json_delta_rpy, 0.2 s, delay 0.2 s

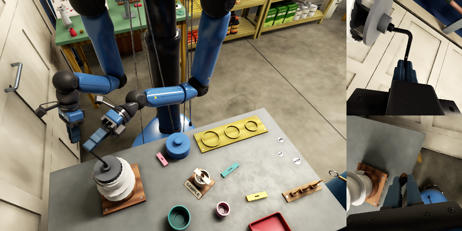R 403 -298 965, 42 -10 -90, -60 -78 -19, 15. L 499 -165 1082, 87 -49 1, 16 30 94, 6. Base. Camera 779 125 1620, -60 -6 -80, -6 100 -3

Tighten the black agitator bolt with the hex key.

{"right": {"grip": 0.10}, "left": {"position": {"x": -4.1, "y": -7.0, "z": -7.5}, "rotation": {"roll": 6.6, "pitch": -3.7, "yaw": -0.1}, "grip": 0.00}}
